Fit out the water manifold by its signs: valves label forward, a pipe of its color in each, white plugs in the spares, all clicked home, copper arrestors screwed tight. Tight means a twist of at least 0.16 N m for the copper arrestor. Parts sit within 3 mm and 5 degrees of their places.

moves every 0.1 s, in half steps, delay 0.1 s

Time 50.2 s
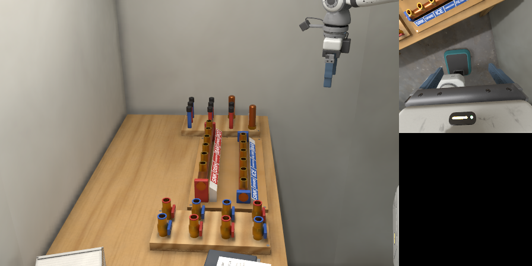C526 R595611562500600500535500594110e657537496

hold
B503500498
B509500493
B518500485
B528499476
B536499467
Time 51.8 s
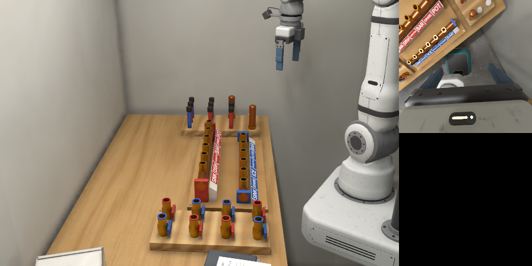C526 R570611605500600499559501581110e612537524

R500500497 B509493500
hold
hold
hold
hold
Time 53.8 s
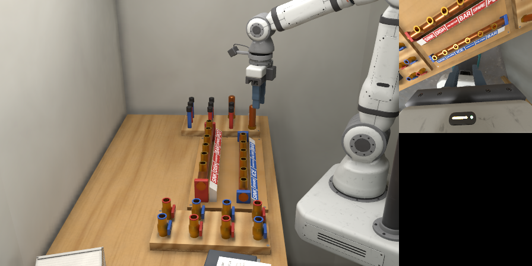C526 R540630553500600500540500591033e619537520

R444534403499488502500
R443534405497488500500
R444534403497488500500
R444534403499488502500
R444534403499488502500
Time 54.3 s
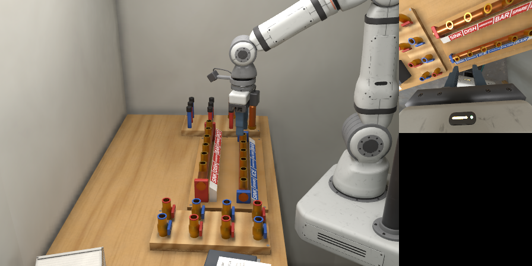C526 R525639528500600500530500595033e607537523

R446536404499488502500
R444536406499488502500
R444536403498488499500
R444534403498490499500
R443536405499490502500
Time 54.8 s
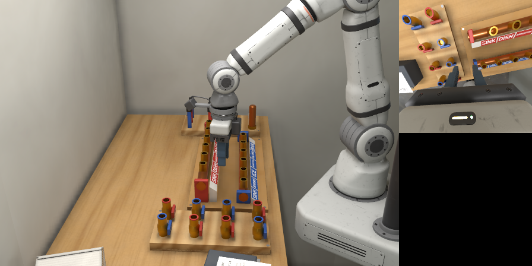C526 R511649502501600501520499598033e587540518

R444536406499488502500
R446536404499488502500
R444536406499488502500
R454540419499490502500
R463542439499492502500
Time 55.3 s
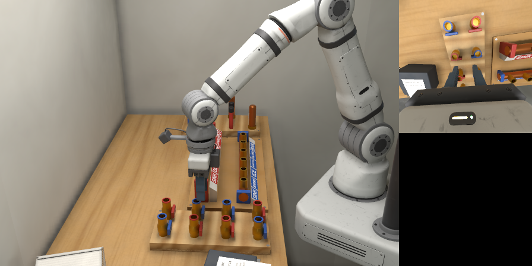C526 R498658478501600501510499600033e569548506

R478538465497494500500
R491530486
R498516499
hold
hold
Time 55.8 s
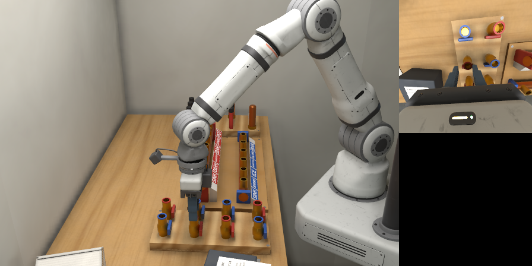C526 R495665474501600500507500600033e563551503

hold
R499512504
R498524509
R498530509
R500528506
R500518503
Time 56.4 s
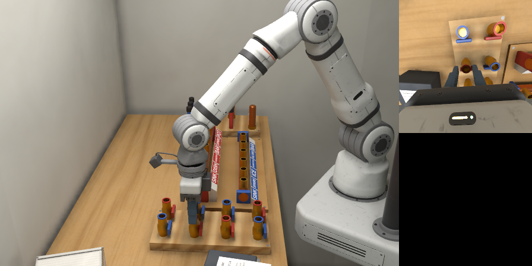C526 R494670475501600500507500600033e561553503

R500510500502500501492
R500506500
R500504500500500500492
R500500500500500500492
hold
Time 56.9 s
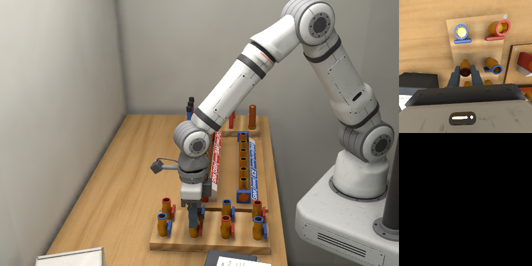C526 R494672476500600500507500600023e560554502

hold
hold
R500500500500500500492
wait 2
R500482500
R500460500
R500428503
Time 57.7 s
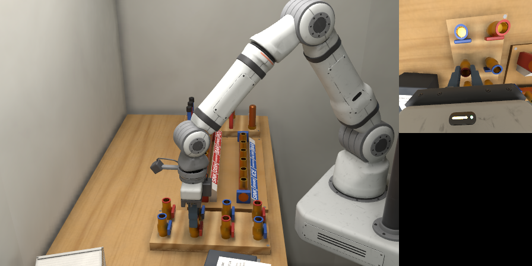C526 R494670475500600500507500600023e562552503

R501406508
R504402532
R505412558
R507434580
R508454594
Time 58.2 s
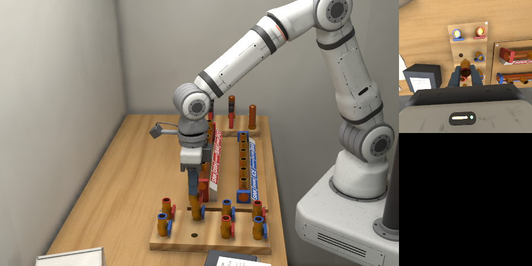C526 R495647484500600500507500600023e574545511

R510472604
R508482609
R508488609
R508490609
R510492610
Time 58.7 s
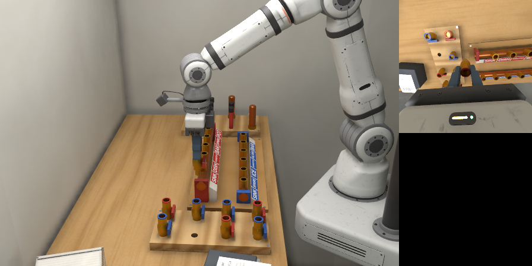C526 R497641512500600499507501600023e581542521

R510492610
R508494609
R508494609
R509492611
R509492611
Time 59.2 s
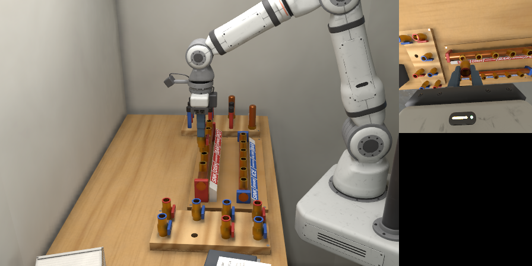C526 R500639541500600499507501600023e583541529

R508492609
R508494609
R510492610
R510492610
R508492609
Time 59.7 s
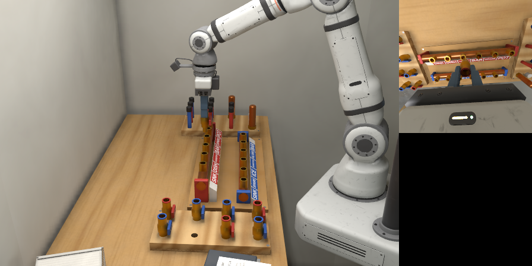C526 R502637570500600499507501600023e580543538

R508494609
R508494609
R510494607
R507504592
R506516572
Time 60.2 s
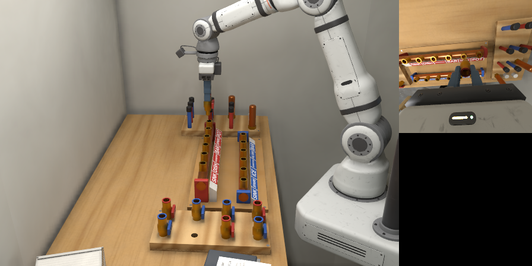C526 R505636599500600499507501600023e576547550

R504522541
R501522514
hold
hold
R500498500
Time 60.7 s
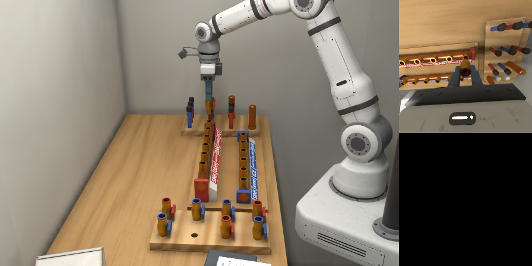C526 R505641606500600500507500600023e574549553

hold
R500502500
R502516501
R502530501
R502532501
R500528500
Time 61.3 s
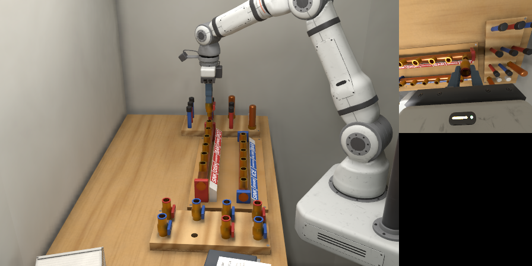C526 R505645607500600500507500600023e572550554

R500524500
R500522500
R500520500
R501522498
R500526500
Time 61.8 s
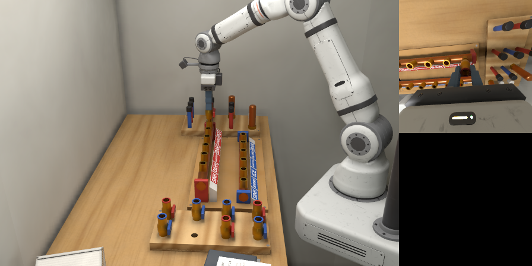C526 R505650607499600500507500600023e571551555

R500526500
R500534500
R500538500
R502534501
hold
